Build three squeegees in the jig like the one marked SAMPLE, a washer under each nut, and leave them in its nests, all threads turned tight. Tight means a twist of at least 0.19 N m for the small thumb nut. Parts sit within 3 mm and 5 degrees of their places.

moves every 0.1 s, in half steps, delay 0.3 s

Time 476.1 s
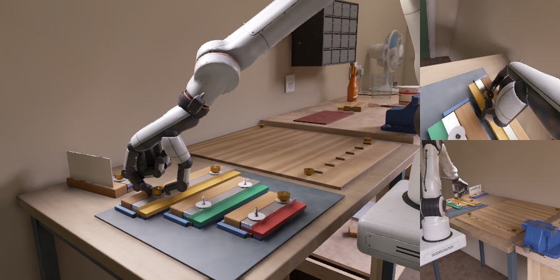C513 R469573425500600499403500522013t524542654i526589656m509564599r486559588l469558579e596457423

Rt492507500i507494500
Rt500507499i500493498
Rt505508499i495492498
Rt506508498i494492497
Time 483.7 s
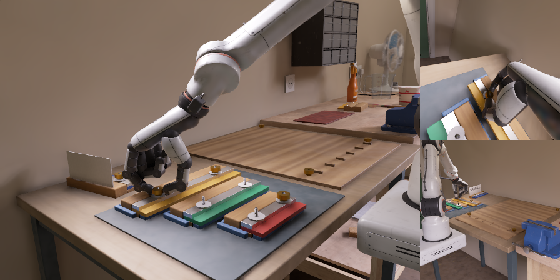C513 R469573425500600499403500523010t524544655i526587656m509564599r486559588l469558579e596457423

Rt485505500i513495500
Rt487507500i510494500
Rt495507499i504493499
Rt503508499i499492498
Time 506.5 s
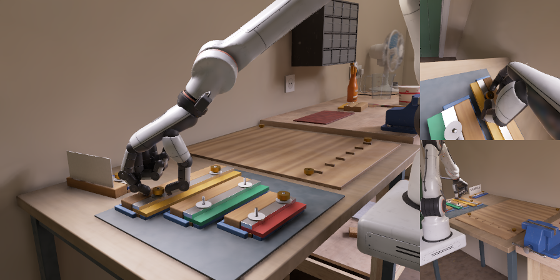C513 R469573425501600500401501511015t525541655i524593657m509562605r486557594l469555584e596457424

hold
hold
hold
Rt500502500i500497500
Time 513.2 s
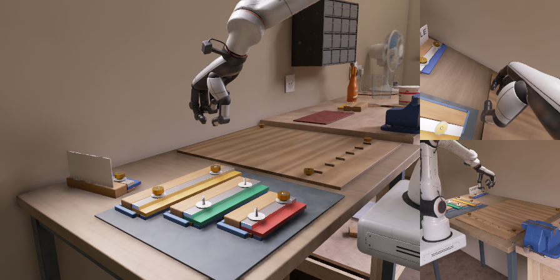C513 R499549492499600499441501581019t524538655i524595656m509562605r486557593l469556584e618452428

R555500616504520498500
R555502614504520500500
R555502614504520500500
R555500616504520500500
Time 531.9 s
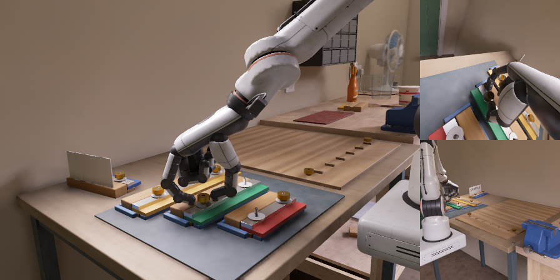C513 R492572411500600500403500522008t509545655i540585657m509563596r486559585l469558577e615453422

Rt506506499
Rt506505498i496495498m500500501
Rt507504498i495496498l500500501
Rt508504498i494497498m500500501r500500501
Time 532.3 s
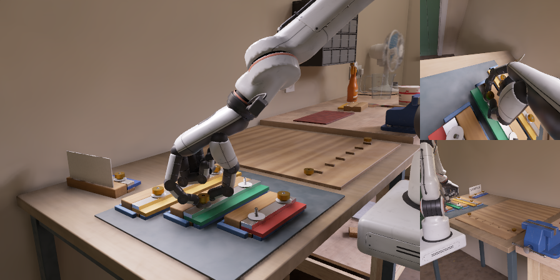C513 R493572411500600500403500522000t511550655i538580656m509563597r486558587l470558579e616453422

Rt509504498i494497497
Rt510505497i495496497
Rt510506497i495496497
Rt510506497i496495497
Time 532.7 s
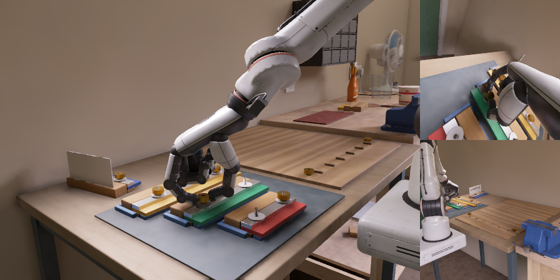C513 R493572411500600500403500522005t515547655i532582657m509563598r486558588l469558579e615453422

Rt508507497m500500501
Rt503499500i498501500
Rt501496500i499504500
Ri500505500
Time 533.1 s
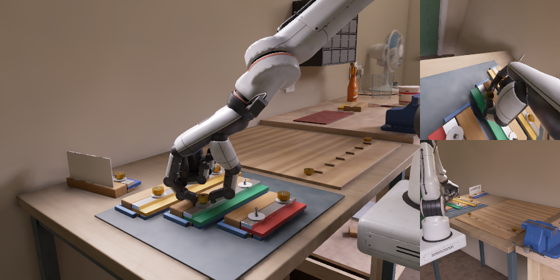C513 R493572411500600500403500522008t523545655i526585657m509563599r486558588l469558579e615453422

Rt497497500i504503500
Rt491500500i510499500
Rt486504500i513496500
Rt487506499i511494499
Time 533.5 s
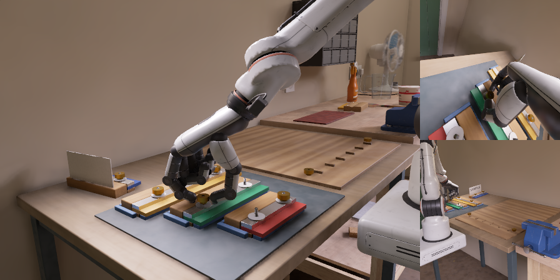C513 R493572411500600500403500522014t523541655i526590657m509563599r486558588l469558579e615453422

Rt494507499i504494499
Rt502508499i499493499
Rt506509499i495491498
Rt507507499
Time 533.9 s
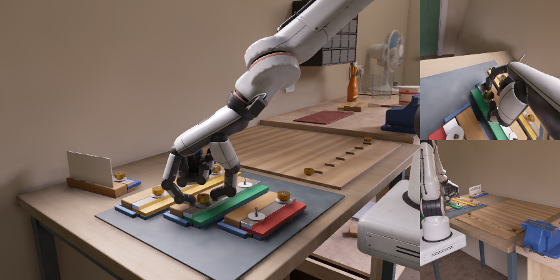C513 R493572411500600500403500522006t508546655i540584656m509563599r486558588l469558579e615453422

Rt506505499i496494498
Rt507504498i496495497
Rt508504498i495496497
Rt509504498i494496497
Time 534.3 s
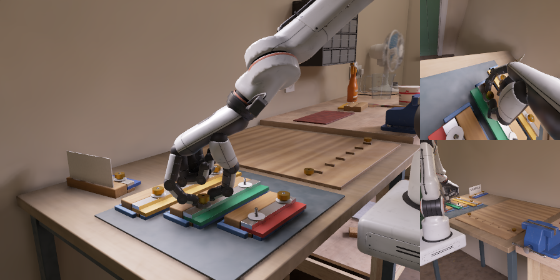C513 R493572411500600500403500522001t511550655i538580657m509563599r486558588l469558579e615453422

Rt510504497i494496497
Rt510505497i494495497
Rt510506497i495495497
Rt508507497i496494497
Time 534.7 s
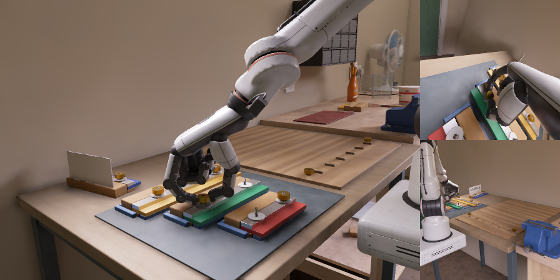C513 R493572411500600500403500522005t516546655i532583657m509563599r486558588l469558579e615453422

Rt504500500i497501500
Rt502497500i499503500
Rt501495500i500505500
Rt498497499i502504499
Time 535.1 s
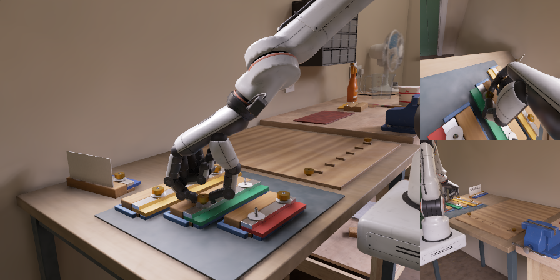C513 R493572411500600500403500522008t524544655i525585657m509563599r486558588l469558579e616453422

Rt492499500i507501500
Rt487503500i512497500
Rt487506500i513494500
Rt492506499i508494499
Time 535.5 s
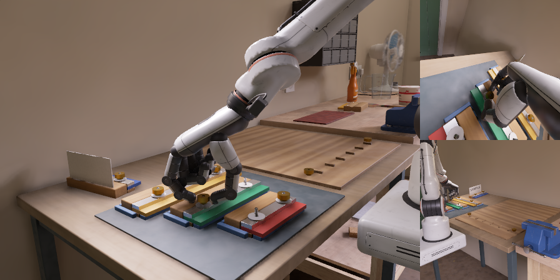C513 R493572411500600500403500522015t521540655i528590656m509563599r486558588l469558579e615453422

Rt499507499i501493499
Rt505509499i496492498
Rt506509499i494492498
Rt506506499
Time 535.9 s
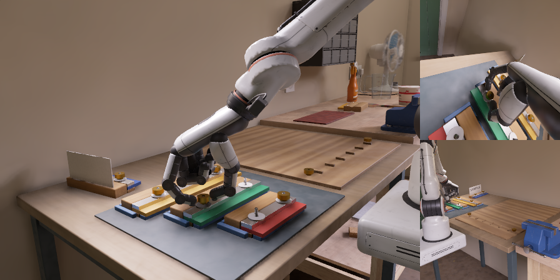C513 R493572411500600500403500522004t509547654i540582656m509563599r486558588l469558579e615453422

Rt507505498i496495497
Rt508504498i496495497
Rt509504498i495496497
Rt509504497i494496497
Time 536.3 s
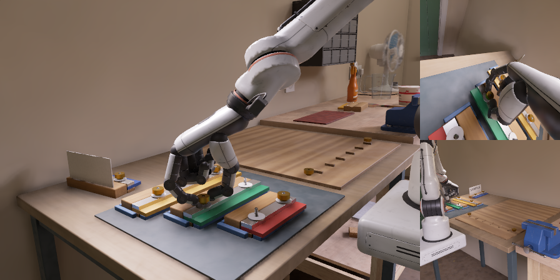C513 R493572411500600500403500522001t511549655i537581657m509563599r486558588l469558579e615453422

Rt509505497i494495497
Rt509506497i495495497
Rt508506497i496495497
hold
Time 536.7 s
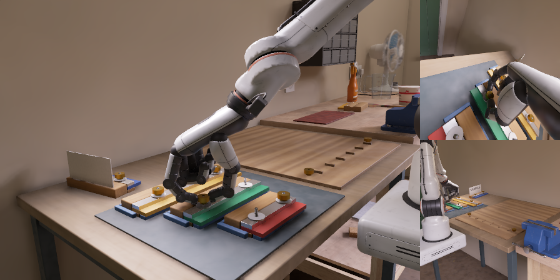C513 R493572411500600500403500522006t518546655i531584657m509563599r486558588l469558579e615453422

R504502496t502498500i498502500
Rt501495500i499505500
Rt500495500i500505500
Rt495497500i505503500
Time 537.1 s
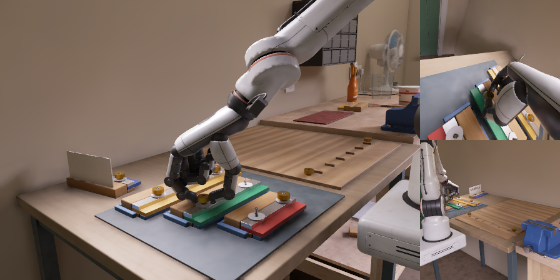C513 R493572411500600500403500522008t524545655i526585657m509563599r486558588l469558579e616453422

Rt489501500i510499500
Rt486505500i513495500
Rt489507500i510494500
Rt496507499i504494499
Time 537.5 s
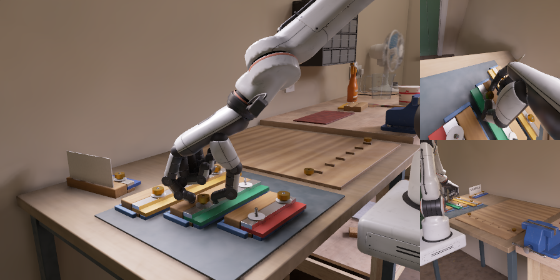C513 R493572411500600500403500522014t519540655i531589657m509563599r486558588l469558579e616453422

Rt503508499i498492498
Rt506509498i495491497
Rt506506499i495493498
Rt506504499i496495498
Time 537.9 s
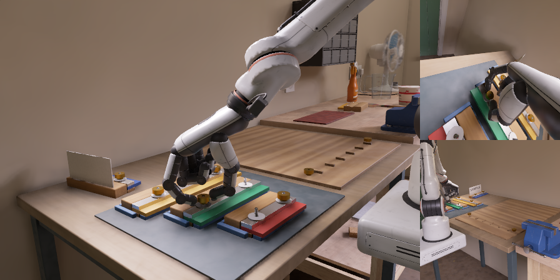C513 R493572411500600500403500522002t510549654i539581656m509563599r486558588l469558579e616453422

Rt507503498i496496497
Rt508503498i495496497
Rt508504498i494496497
Rt509504497i494496497
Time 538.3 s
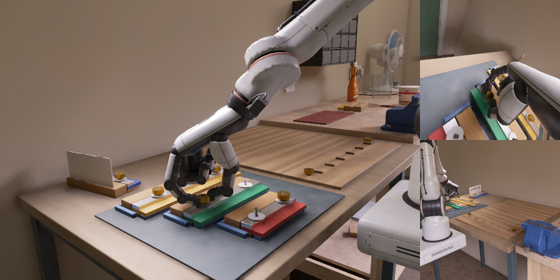C513 R493572411500600500403500522001t513549655i537581657m509563599r486558588l469558579e616453422

Rt509505497i494495497
Rt508506497i495495497
Rt507507497
Rt503499500i498502500
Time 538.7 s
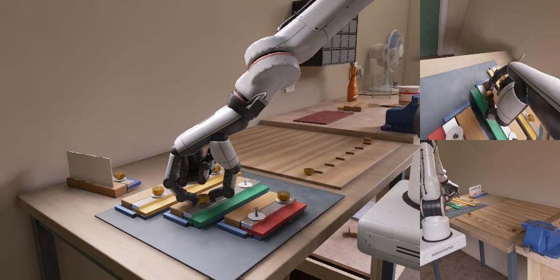C513 R493572411501600500403500522006t520546655i530584657m509563599r486558588l469558579e616453422

Rt502496500i499504500
Rt501495500i500505500
Rt497497500i503504500
Rt491500500i508501500
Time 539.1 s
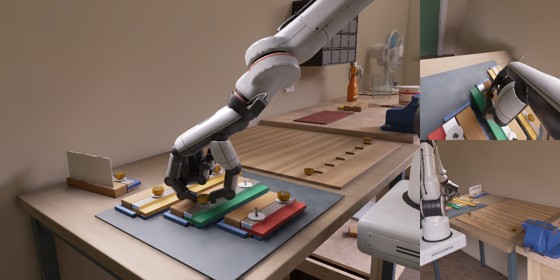C513 R493572411500600500403500522010t524543655i525586657m509563599r486558588l469558579e616453422

Rt487504500i512497500
Rt487506500i512494500
Rt493506500i506494500
Rt500507499i500493499
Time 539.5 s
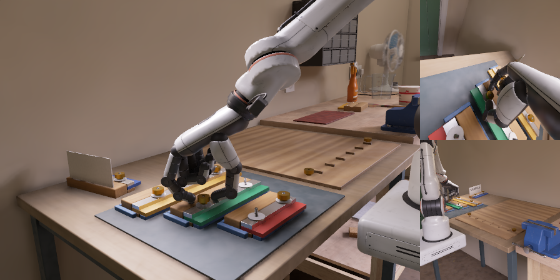C513 R493572411500600500403500522013t516542655i534589657m509563599r486558588l469558579e616453422

Rt505509498i495491497
Rt506509498i495492497
Rt506505499
Rt506504499i496495498
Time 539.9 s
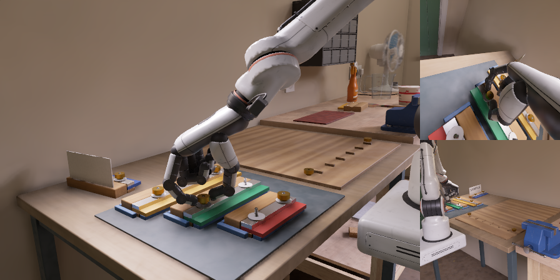C513 R493572411500600500403500522000t511550654i538580656m509563599r486558588l469558579e616453422

Rt508503498i496496497
Rt508503498i494496497
Rt509503497i494496497
Rt509504497i494496497
